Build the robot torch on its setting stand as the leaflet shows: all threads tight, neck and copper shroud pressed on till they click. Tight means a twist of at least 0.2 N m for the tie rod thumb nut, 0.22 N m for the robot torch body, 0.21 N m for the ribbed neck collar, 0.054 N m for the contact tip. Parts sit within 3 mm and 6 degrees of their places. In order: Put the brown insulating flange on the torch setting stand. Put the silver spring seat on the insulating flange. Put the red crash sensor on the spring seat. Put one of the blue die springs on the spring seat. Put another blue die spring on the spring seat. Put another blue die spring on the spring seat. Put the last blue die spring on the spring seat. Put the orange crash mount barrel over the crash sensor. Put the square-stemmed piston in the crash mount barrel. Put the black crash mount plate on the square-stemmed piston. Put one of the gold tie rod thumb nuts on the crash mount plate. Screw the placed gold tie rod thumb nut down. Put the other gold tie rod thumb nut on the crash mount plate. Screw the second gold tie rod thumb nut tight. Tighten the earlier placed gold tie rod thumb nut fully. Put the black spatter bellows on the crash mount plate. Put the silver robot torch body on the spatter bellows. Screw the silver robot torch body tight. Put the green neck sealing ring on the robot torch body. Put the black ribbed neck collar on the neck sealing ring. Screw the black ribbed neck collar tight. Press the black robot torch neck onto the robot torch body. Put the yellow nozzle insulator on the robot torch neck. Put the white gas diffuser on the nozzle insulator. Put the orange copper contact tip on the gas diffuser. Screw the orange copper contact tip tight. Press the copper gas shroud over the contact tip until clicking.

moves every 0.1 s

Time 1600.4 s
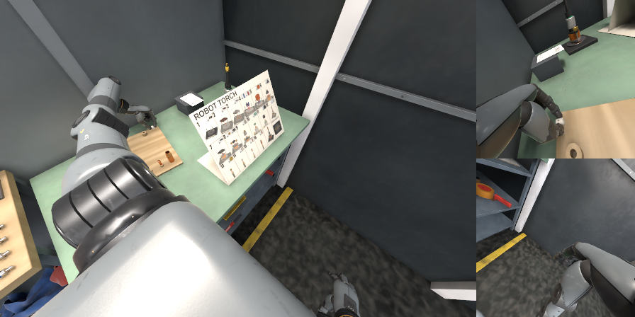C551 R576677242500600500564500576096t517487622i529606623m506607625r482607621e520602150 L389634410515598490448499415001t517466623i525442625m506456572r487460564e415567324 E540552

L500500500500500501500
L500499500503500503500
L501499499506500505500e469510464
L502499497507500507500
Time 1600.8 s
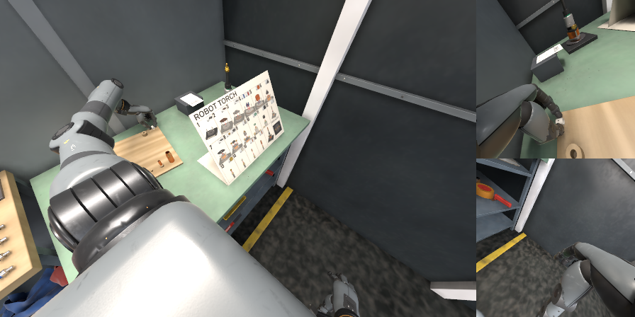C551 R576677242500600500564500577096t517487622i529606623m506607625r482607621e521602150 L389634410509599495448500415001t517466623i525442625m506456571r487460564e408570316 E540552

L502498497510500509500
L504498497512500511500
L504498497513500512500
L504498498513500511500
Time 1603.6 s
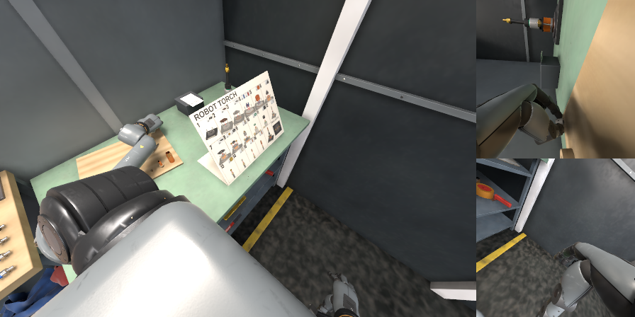C551 R576678242500600500564500576096t517487622i529606623m506607625r482607621e520602150 L393633408450564558439522424001t517466623i524442625m506456571r487460564e404598274 E540552

L500500500
hold
hold
L500500500
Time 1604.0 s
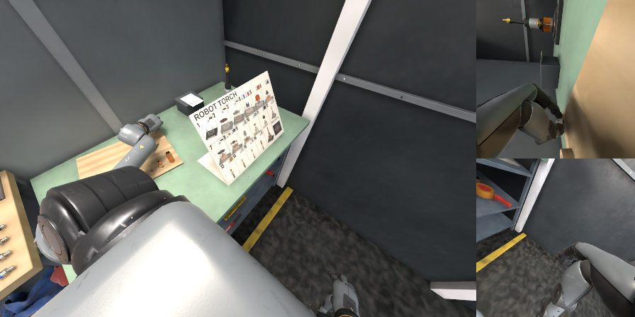C551 R576678242500600500564500576096t517487622i529606623m506607625r482607621e520602150 L393633408450564558439522424001t517466623i524442625m506456571r487460564e404598274 E540552

hold
hold
Lr500500499
Lt500499500i500502500
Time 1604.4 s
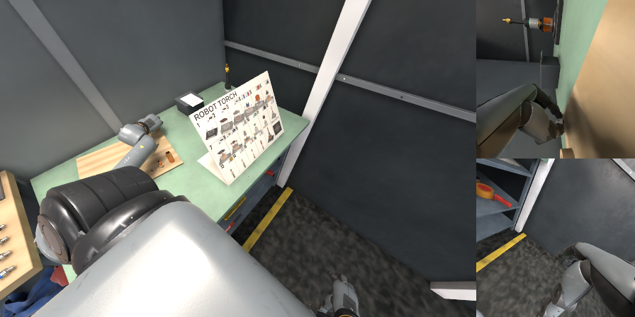C551 R576678242500600500564500576096t517487622i529606623m506607625r482607621e520602150 L393633408450564558439522424001t517466623i525442625m506456571r487460563e404598274 E540552

Lt500501500i500499500r500500501
Lr500500501
Lt500502500i500498500
Lt500502500i500498500
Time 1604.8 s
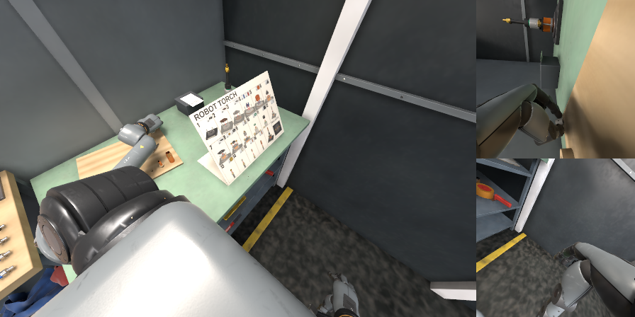C551 R576678242500600500564500576096t517487622i529606623m506607625r482607621e520602150 L393634408450564558439522424004t516468624i525440625m506456571r487460564e404598274 E540552

Lt500504500i500497500
Lt500505500i500494500m500500502r500500501
Lr500500502
Lm500500503r500500502
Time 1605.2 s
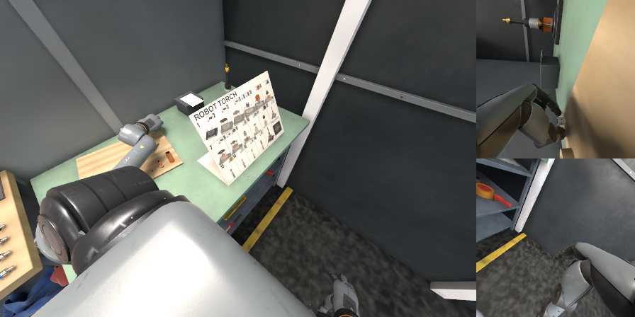C551 R576678242500600500564500576096t517487622i529606623m506607625r482607621e520602150 L393634408450564558439522424011t516473624i525434625m506456573r487460565e404598274 E540552

hold
Lr500500501
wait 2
L500495500496501497500
L499490501492502495500
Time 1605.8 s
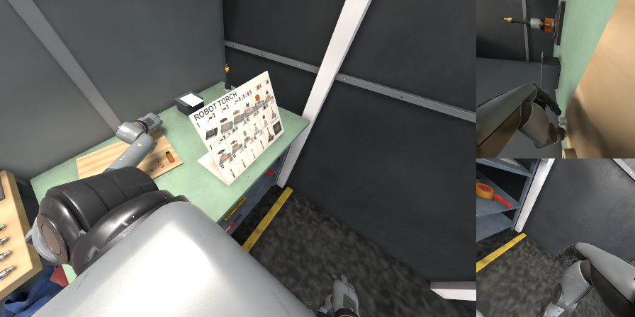C551 R576678242500600500564500576096t517487622i529606623m506607625r482607621e520602150 L393632408453568556439521424012t516473624i525434625m506456575r487460566e402595275 E540552

L498488501489503493500
L498488500487504492500
L499488500486505491500
L499490501485504491500e487420532
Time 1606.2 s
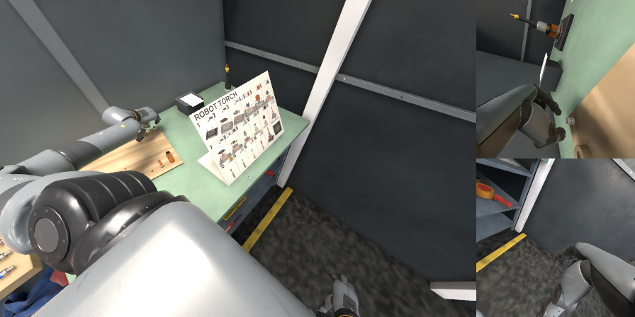C551 R576678242500600500564500576096t517487622i529606623m506607625r482607621e520602150 L392628408465582544436513424012t516473624i525434625m506456575r487460566e390568282 E540552

L500493502487503492500e499434532
L501497502489502493500e505464525
L500498501489502494500
L500499501487504492500
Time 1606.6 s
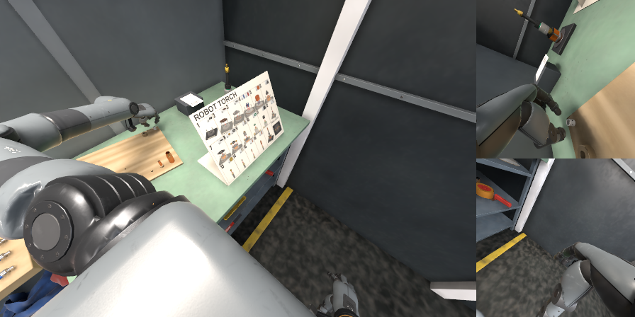C551 R576678242500600500564500576096t517487622i529606623m506607625r482607621e520602150 L392627408475592530434506425012t516473624i525434625m506456575r487460566e391552293 E540552

L500499501486504491500
L500500501487504491500
L500500501489503493500
L500499501491502494500
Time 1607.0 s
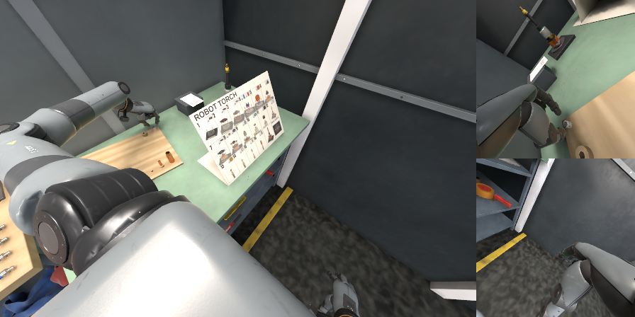C551 R576678242500600500564500576096t517487622i529606623m506607625r482607621e520602150 L393627408488598514430501428012t516473624i525434625m506456575r487460566e394558300 E540552

L500499500494502496500
hold
L500499500499500500500
hold
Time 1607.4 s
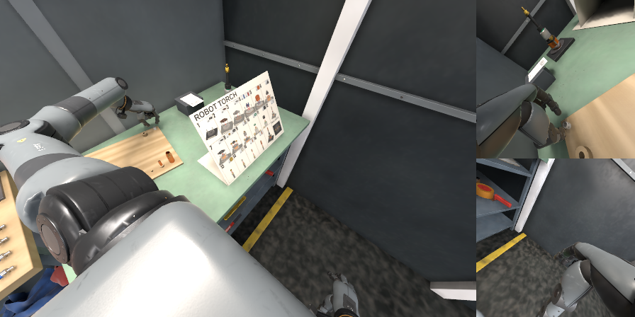C551 R576678242500600500564500576096t517487622i529606623m506607625r482607621e520602150 L393627408490599510429500429012t516473624i525434625m506456575r487460566e396559304 E540552

hold
Li500499500
Lt500506501i501492501m500500506
Lt500519502i502478502m500494525
Lt500531500i503469500m500470544
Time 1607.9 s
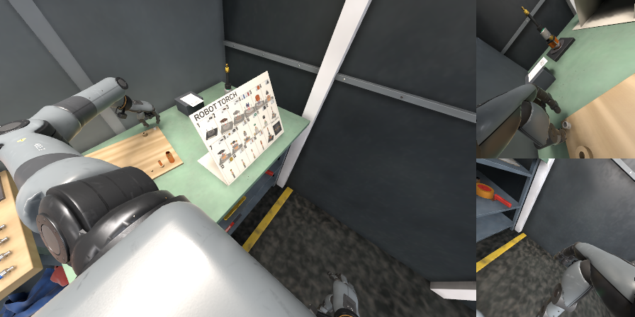C551 R576678242500600500564500576096t517487622i529606623m506607625r482607621e520602150 L393627408490599510429500429024t516481625i526423627m506456585r487460566e396559304 E540552

Lt501532497i503472497m500448540
Li502482496m500449521
Lm500465505
Lm500484500
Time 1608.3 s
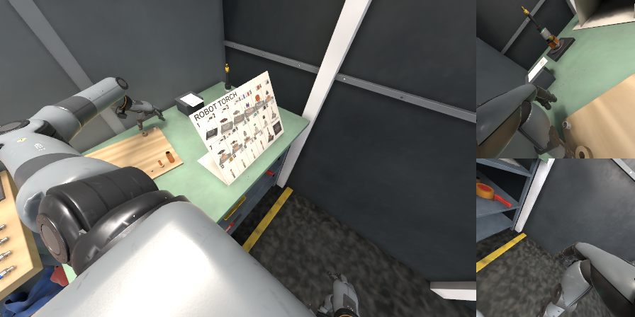C551 R576678242500600500564500576096t517487622i529606623m506607625r482607621e520602150 L393627408490599510429500429096t517512622i529395624m506400625r487460566e396559304 E540552

Lm500493500
hold
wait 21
Lt500492502i500502501m500502500
Lt500486502i499508502m500508500
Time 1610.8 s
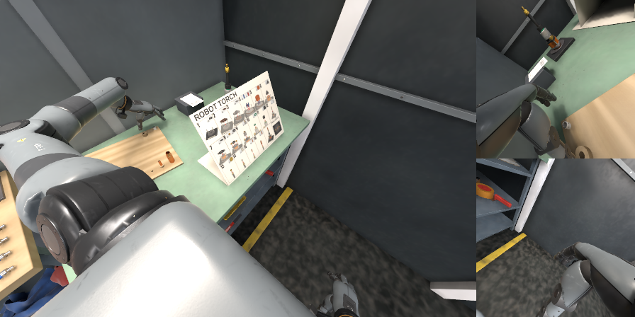C551 R576678242500600500564500576096t517487622i529606623m506607625r482607621e520602150 L393627408490599510429500429096t517511622i529394623m506393625r487460566e396559304 E540552

Lt500484501i499511501m500512500
Lt500488500i499512500m500511500
Lt500490500i499510500m500511500
Lt500488500i499511500m500512500
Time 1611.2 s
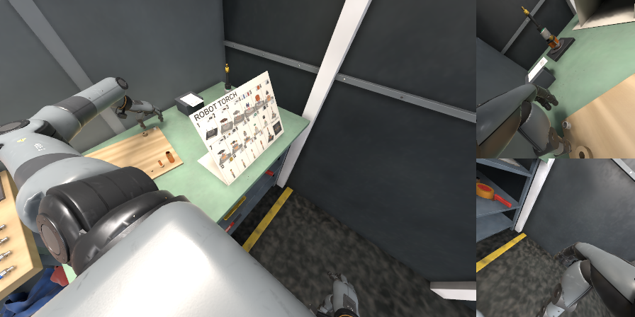C551 R576678242500600500564500576096t517487622i529606623m506607625r482607621e520602150 L393627408490599510429500429069t517493624i528409625m506407625r487460566e396559304 E540552

Lt500485500i499512500m500512500
Lt500487500i499511500m500512500
Lt500491500i499511500m500512500
Lt500493500i499512500m500513500
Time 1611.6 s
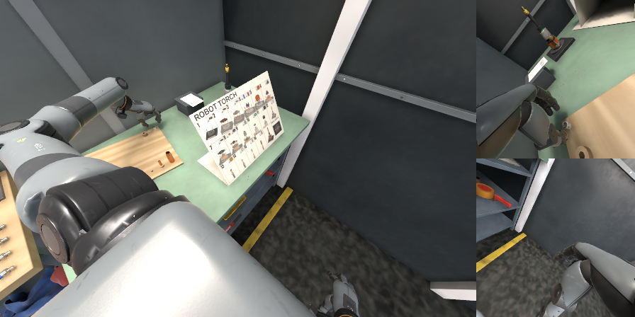C551 R576678242500600500564500576096t517487622i529606623m506607625r482607621e520602150 L393627408490599510429500429038t517478624i526423625m506423625r487460566e396559304 E540552

Lt500498500i499506500m500507500
Lt500497500i499506500m500506500
Lt500498499i500502499m500502499
Lt500499500i500503500m500502500
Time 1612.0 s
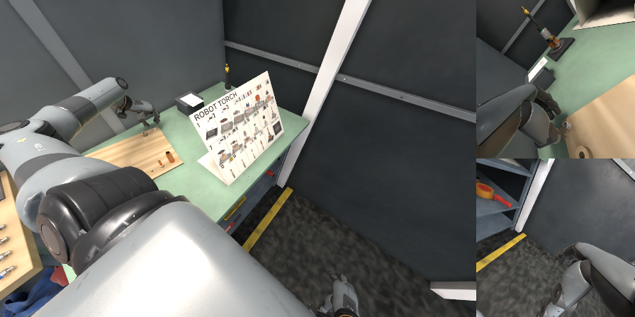C551 R576678242500600500564500576096t517487622i529606623m506607625r482607621e520602150 L393627408490599510429500429024t517473624i525433625m506433625r487460566e396559304 E540552

Lt500498499m500502499
Li500502500r500500498
Lt499500500i500501500m500501500r500500501
L500501500r500500501
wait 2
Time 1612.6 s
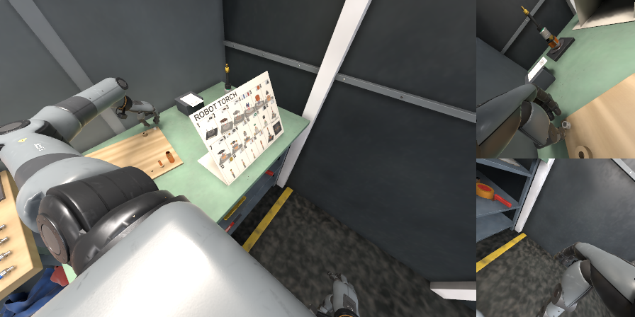C551 R576678242500600500564500576096t517487622i529606623m506607625r482607621e520602150 L393627408490599510429500429023t517473623i525434625m506434624r487460567e396559304 E540552

L500500499
L500501499
hold
L500501500
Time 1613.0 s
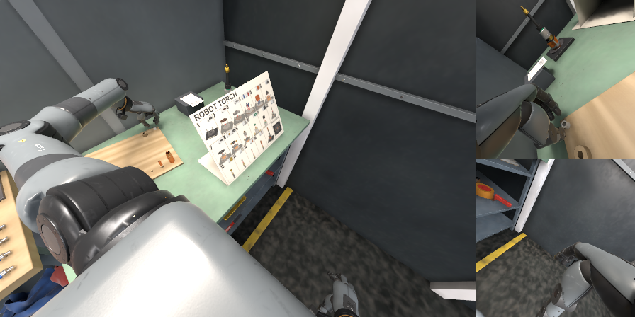C551 R576678242500600500564500576096t517487622i529606623m506607625r482607621e520602150 L393628407490599510429500429023t516473623i525434625m506434624r487460567e396559304 E540552

L500501500
L500501500
L500501500
L500501500
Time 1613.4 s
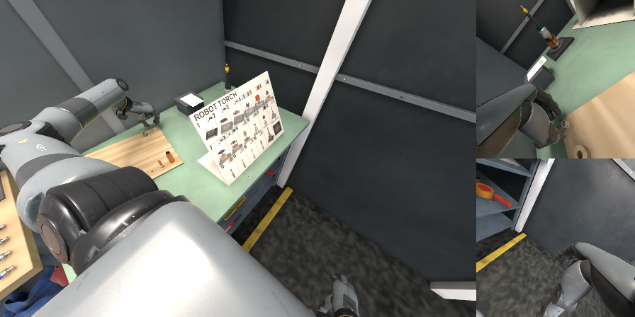C551 R576678242500600500564500576096t517487622i529606623m506607625r482607621e520602150 L393628407490599510429500429023t516473623i525434625m506434624r487460567e396559304 E540552

L501502500
L501502499
L500502499
Le500497501
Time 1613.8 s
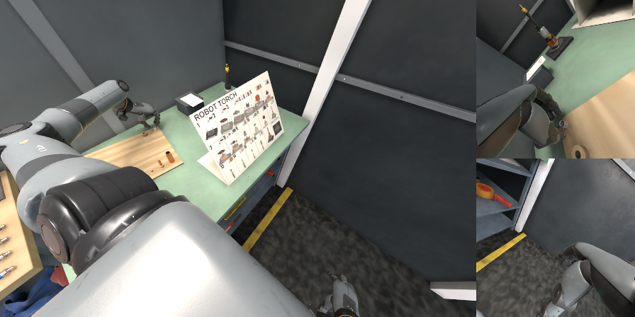C551 R576678242500600500564500576096t517487622i529606623m506607625r482607621e520602150 L393629407490599510429500429023t516473623i525434625m506434624r487460567e396560304 E540552

L500502500
L501502500
L501503499
hold
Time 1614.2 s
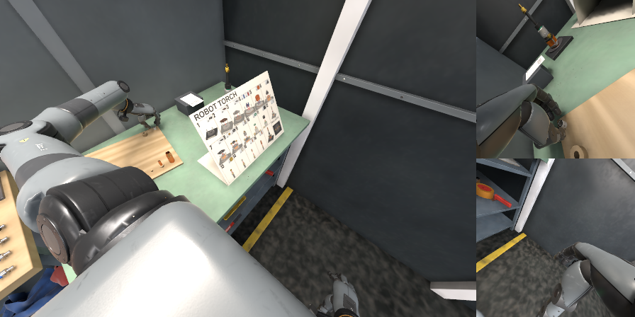C551 R576678242500600500564500576096t517487622i529606623m506607625r482607621e520602150 L393630407490599510429500429023t516473623i525434625m506434624r487460567e397559304 E540552

hold
hold
L499503500498500498500
L499506499495500496500
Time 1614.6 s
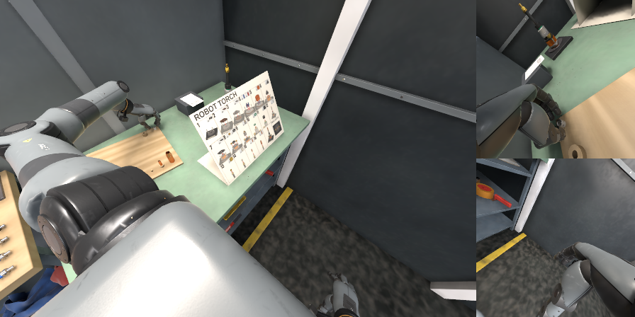C551 R576678242500600500564500576096t517487622i529606623m506607625r482607621e520602150 L393631407492599508429500429023t516473623i525434625m506434624r487460567e397560305 E540552

L499507499495500495500
L500506499496500495500
L500505499
L500503500
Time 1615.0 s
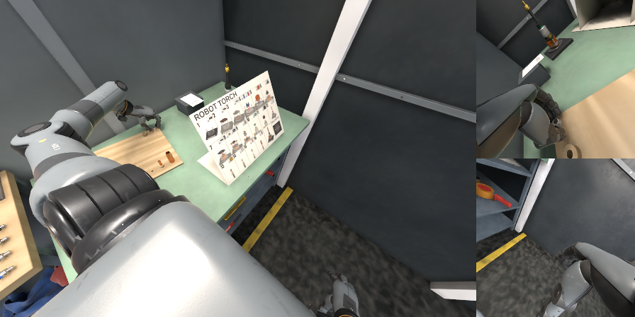C551 R576678242500600500564500576096t517487622i529606623m506607625r482607621e520602150 L393634406498600503429501429023t516473623i525434625m506434624r487460567e400564308 E540552

hold
hold
Lt500497500i500504500m500503500
Lt500495500i499506500m500505500
Li499506500m500505500
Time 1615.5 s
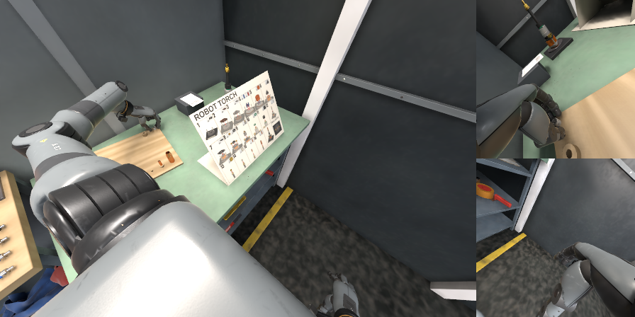C551 R576678242500600500564500576096t517487622i529606623m506607625r482607621e520602150 L393634406498600503429500429017t517471624i525437625m506437625r487460567e400564309 E540552

Lt500496500i499506500m500505500
Lt500496500i499506500m500505500
Lt500496500i499506500m500505500
Lt500498500i499506499m500505500
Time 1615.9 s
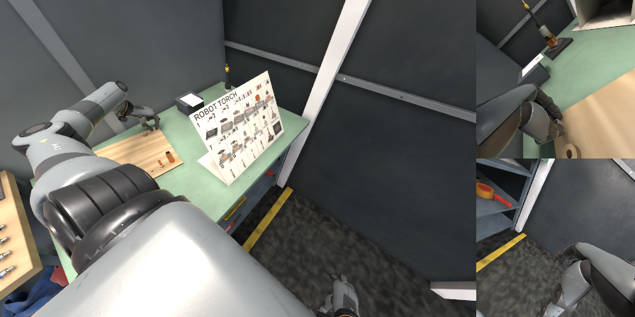C551 R576678242500600500564500576096t517487622i529606623m506607625r482607621e520602150 L393634406498600503429500429007t516467624i524444625m506442625r487460567e400564309 E540552

Lt501497499i500503499m500501499r500500499
Lt501494498m500501498r500500497
hold
Lr500500497
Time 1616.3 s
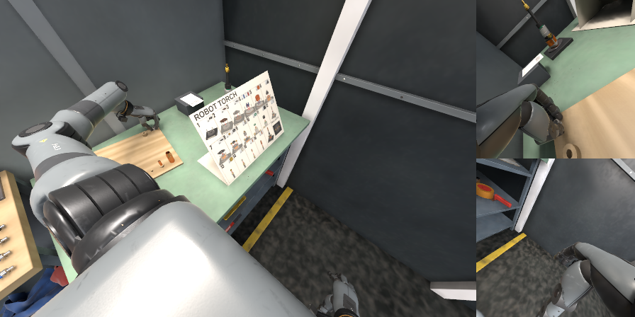C551 R576678242500600500564500576096t517487622i529606623m506607625r482607621e520602150 L393634406498600503429500429006t517466623i524445625m506442624r487460564e400564309 E540552

Lt500496499i500503499r500500497
hold
hold
R500498500 L500498500r500499499
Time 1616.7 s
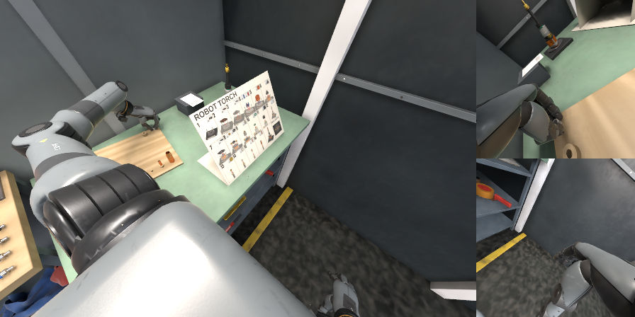C551 R576678242500600500564500576096t517487622i529606623m506607625r482607621e520602150 L393634406498600503429500429006t517466623i524445625m506442624r487460562e400564309 E540552

R500494500e500494500 L500494500e501493501
R500490500e500489500 L500489500e501487502
R500486500e500485500 L501485500e501484501
R500482500e500482500 L501482500e500482500
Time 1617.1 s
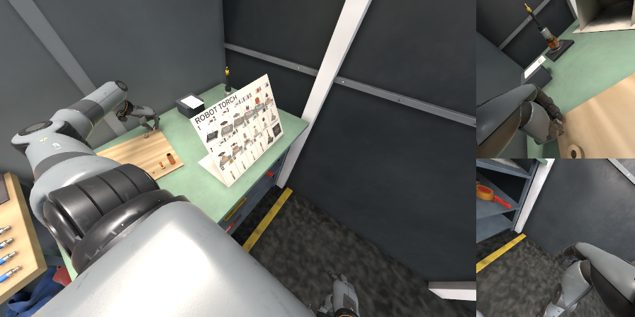C551 R576677242500600500564500576096t517487622i529606623m506607625r482607621e520602150 L393634406498600503429500429006t516466623i524445625m506442624r487459561e400563309 E540552

R500479500e500479500 L500478500e500480500
R500476499e500478499 L500475500e500477500
R500475499e500478499 L500475500e499477500
R500477500e500479499 L500476499e500478500
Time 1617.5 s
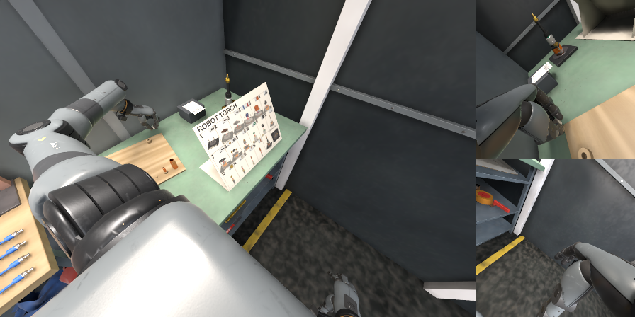C551 R576676242500600500564500576096t517487622i529606623m506607625r482607621e520601150 L393632407498600503429501429006t516466623i524445625m506442624r487459561e400563309 E540552

R500479500e500479500 L500479499e500479500
R500478500e500479500 L500478500e500479500
R500480500e500480500 L500480500e501480501
R500480500e500480500 L500480500e500480501
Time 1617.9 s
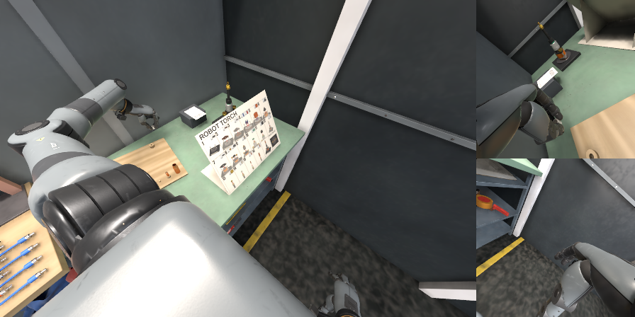C551 R576676242500600500564500576096t517487622i529606623m506607625r482607621e520601150 L393632407498600503429500429006t516466623i524445625m506442624r487459561e400563308 E540552

R501480500e500480500 L500480500e500480501
R500479500e500480500 L500479500e500479500
R500480500e500480500 L500480499e500480500
R500481500e500480500 L500481499e500481500
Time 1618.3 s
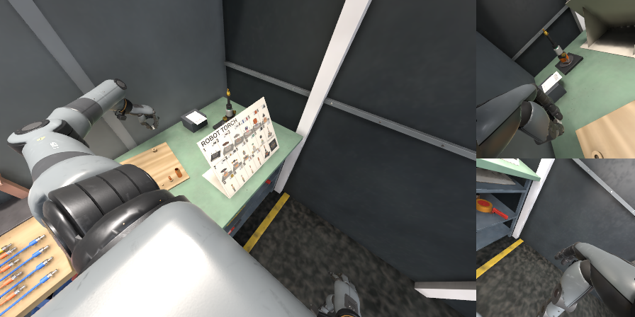C551 R576676242500600500564500576096t517487622i529606623m506607625r482607621e520601150 L393632407498600503429500429006t516466623i524445625m506442624r487459561e400562308 E540552

R500480500e500480500 L501480500e500480500
R500480500e500480500 L501479500e501480501
R500479500e500479500 L500478500e500479501
R501480500e500479500 L500480500e501480501
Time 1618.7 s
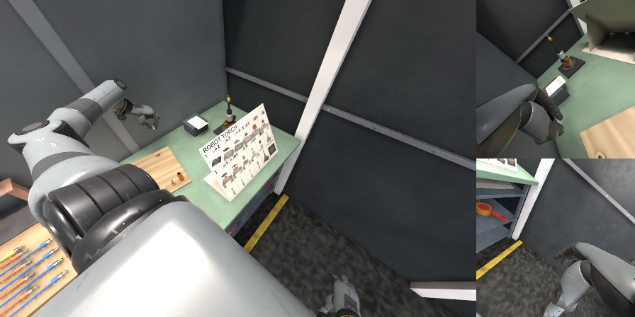C551 R576676242500600500564500576096t517487622i529606623m506607625r482607621e520601150 L393632406498600503429500429006t516466623i524445625m506442624r487459561e400563308 E540552

R500479500e500479500 L500479500e501479501
R500479500e500479500 L500479499e500479500
R500479499e500479500 L500479500e500479500
R500480499e500480500 L500480500e500480501
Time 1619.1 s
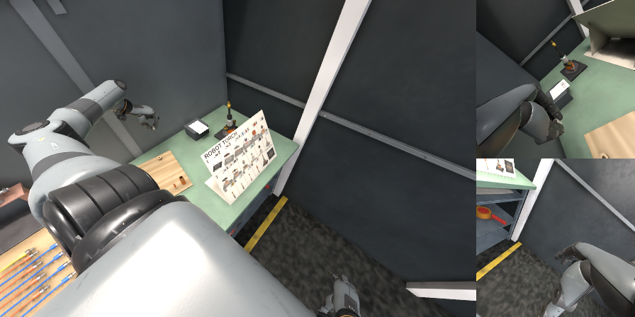C551 R576676242500600500564500576096t517487622i529606623m506607625r482607621e520601150 L393632406498600503429500429006t516466623i524445625m506442624r487459561e400563308 E540552

R500480500e500480500 L500480500e500480501
R500480500e500480500 L500479500e500480500
R500479500e500480500 L500479500e500480500
R500480500e500480500 L500480499e500481500
